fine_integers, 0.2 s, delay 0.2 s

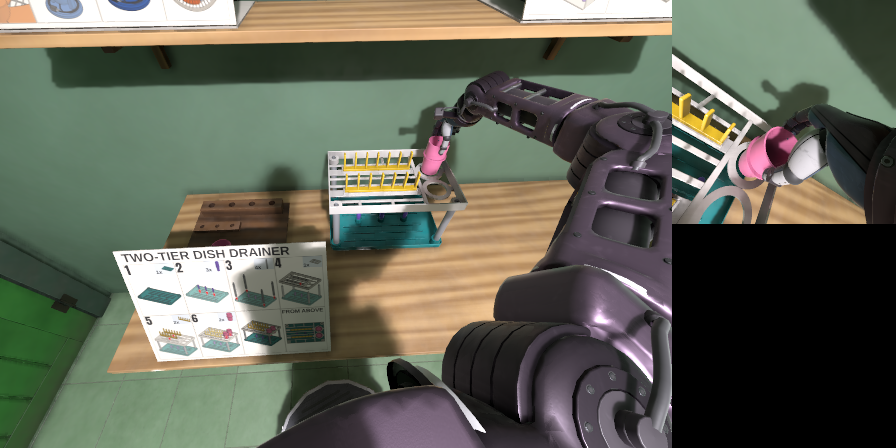R 532 -548 283, 0 1 -100, 88 -47 0, 50, tips 13 8 105, 19 71 106, 5 71 105, -9 35 47, -18 35 43. Base. Camera 119 -37 677, 56 -27 -78, -43 -90 0
53207,-54776,28319,-26878,-16100,-151,5043,1260,800,10474,1948,7139,10564,494,7067,10544,-878,3515,4700,-1835,3530,4289,0,0,0

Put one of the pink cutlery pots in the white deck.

53210,-54788,24971,-26875,-16099,-136,3557,1357,2176,10349,1884,6488,10554,499,6308,10439,-896,3535,4678,-1781,3446,4346,-7,-20,-1
